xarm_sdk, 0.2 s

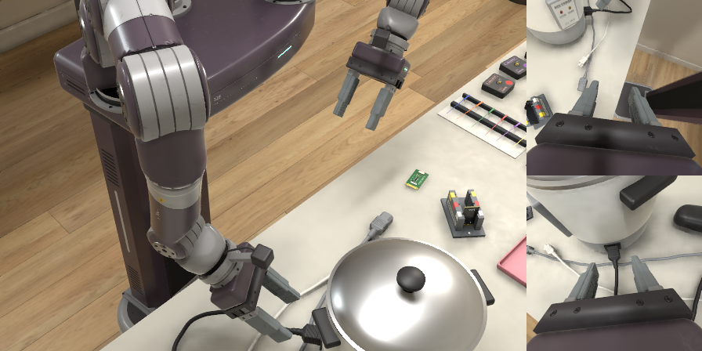R 400 -233 89, 61 33 -72, 47 -88 -1, 60. L 277 122 183, 6 -68 -73, -100 -7 -1, 55. Base. Camera 752 -702 976, -45 54 -71, 77 64 0
right.set_servo_cartesian([400.4, -232.6, 89.0, -179.5, -44.1, 27.6])
right.set_gripper_position(541)
left.set_servo_cartesian([276.5, 122.0, 182.7, -179.2, -43.2, -86.3])
left.set_gripper_position(497)
base.move(0.0, 0.0, 0.0)

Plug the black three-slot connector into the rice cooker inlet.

right.set_servo_cartesian([381.2, -243.3, 123.6, -179.4, -44.2, 27.6])
left.set_servo_cartesian([276.4, 121.9, 182.8, -179.1, -43.1, -86.3])
base.move(0.0, 0.1, 0.0)
